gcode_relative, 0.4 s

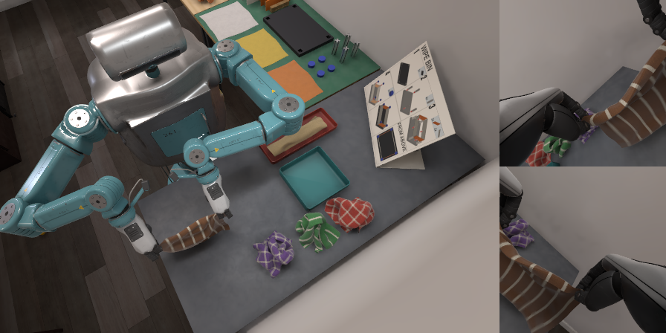R 483 -230 991, 7 0 -100, 100 1 7, 0, tips 14 43 122, 18 55 125, 5 53 123. L 483 -21 963, 7 0 -100, -100 -1 -7, 0, tips 16 -49 122, 23 -54 126, 4 -47 122. Base. Camera 757 -40 1781, -40 19 -90, 51 86 -5

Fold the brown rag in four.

T1 G91 G1 X9.3 Y0.1 Z-21.5
T2 G91 G1 X8.5 Y-1.5 Z-32.3
